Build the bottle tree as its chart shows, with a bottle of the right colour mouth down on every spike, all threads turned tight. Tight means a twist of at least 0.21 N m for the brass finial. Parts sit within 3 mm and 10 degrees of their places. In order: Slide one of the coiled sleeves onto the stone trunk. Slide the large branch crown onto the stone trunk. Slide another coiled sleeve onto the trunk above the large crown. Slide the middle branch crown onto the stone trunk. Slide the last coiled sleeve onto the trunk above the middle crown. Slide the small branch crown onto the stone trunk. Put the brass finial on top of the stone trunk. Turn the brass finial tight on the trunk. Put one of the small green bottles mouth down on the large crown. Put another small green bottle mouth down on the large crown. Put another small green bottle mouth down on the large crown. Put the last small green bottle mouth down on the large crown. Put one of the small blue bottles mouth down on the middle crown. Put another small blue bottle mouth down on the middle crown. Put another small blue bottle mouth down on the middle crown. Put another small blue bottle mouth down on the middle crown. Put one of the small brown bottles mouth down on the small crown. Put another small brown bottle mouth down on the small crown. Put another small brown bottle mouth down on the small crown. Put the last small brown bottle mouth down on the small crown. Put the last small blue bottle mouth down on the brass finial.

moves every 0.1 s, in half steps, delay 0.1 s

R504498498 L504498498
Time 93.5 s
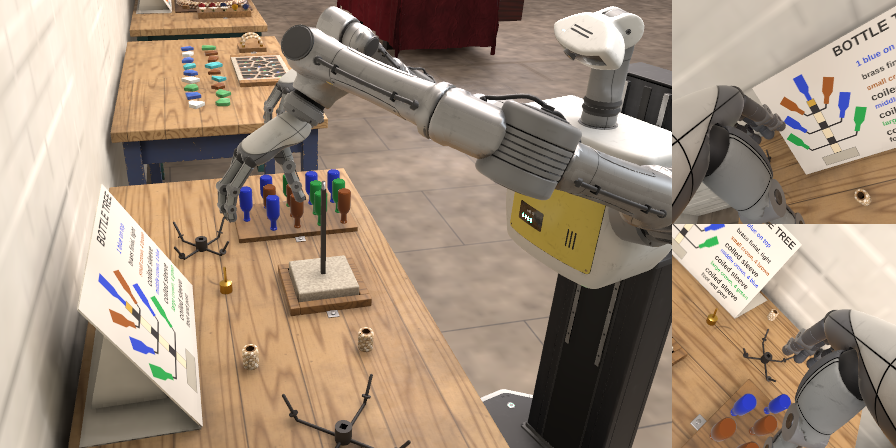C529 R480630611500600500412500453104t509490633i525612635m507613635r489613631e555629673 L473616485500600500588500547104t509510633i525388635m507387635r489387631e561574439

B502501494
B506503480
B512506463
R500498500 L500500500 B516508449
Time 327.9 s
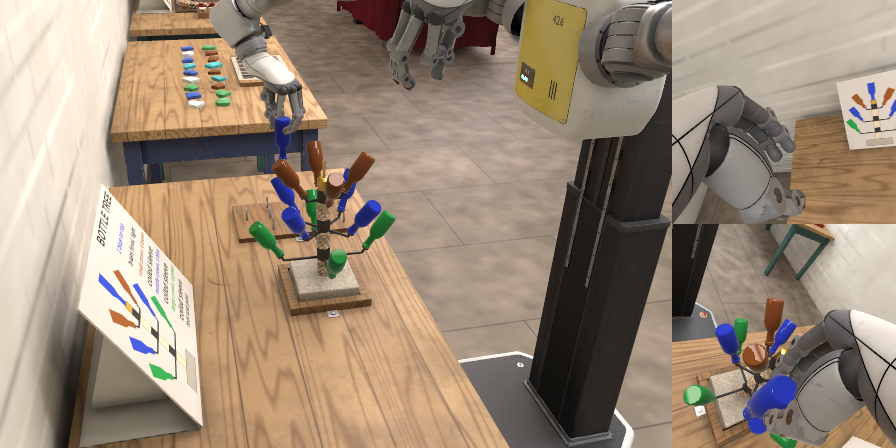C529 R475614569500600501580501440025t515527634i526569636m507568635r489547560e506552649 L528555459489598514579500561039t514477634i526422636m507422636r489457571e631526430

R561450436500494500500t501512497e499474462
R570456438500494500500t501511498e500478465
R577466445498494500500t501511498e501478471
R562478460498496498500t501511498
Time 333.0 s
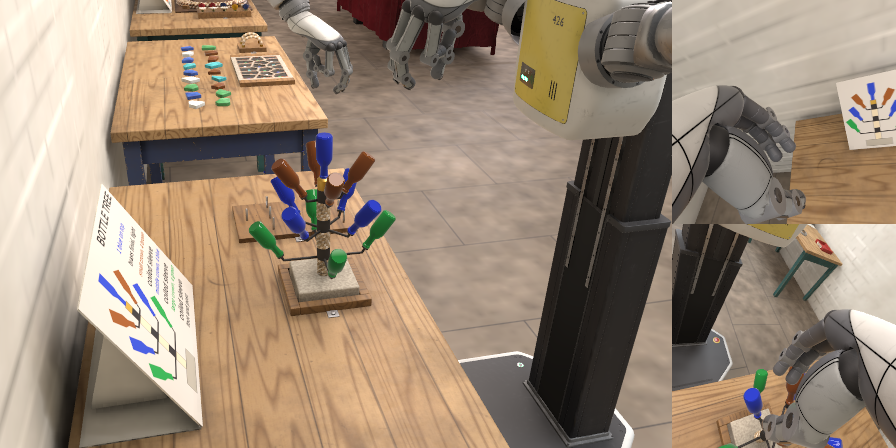C529 R497598587503600500584498446041t514522634i526580636m507579636r489544571e515542673 L528555459489598514579500561039t514477634i526422636m507422636r489457571e631526430

hold
R502500502
hold
hold
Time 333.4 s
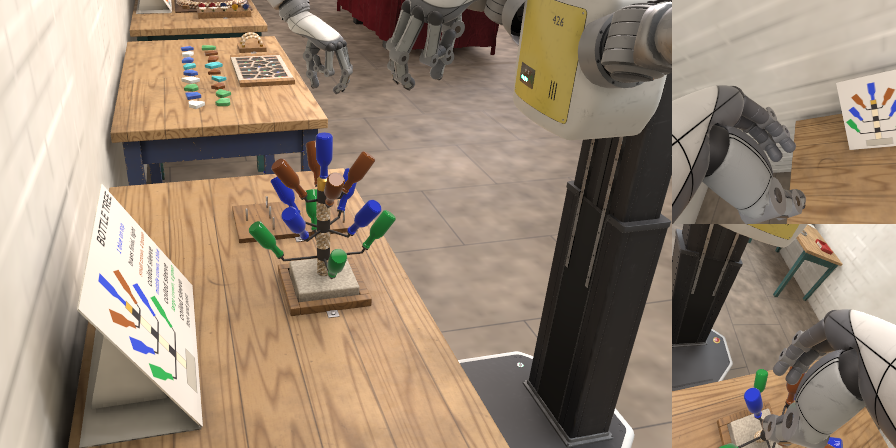C529 R497599588503600500584498446041t514522634i526580636m507579636r489544571e515542673 L528556459489598514579500561039t514477634i526422636m507422636r489457571e631526430

hold
hold
hold
hold
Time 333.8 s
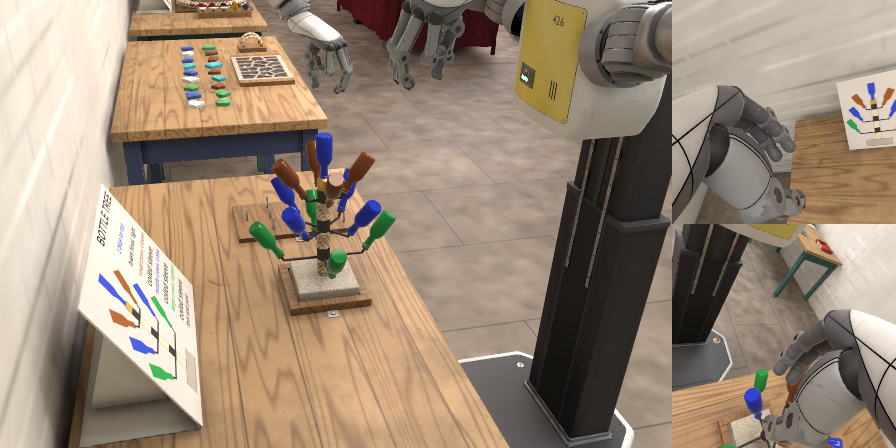C529 R497599588503600500584498446041t514522634i526580636m507579636r489544571e515542673 L528556459489598514579500561039t514477634i526422636m507422636r489457571e631526430

done
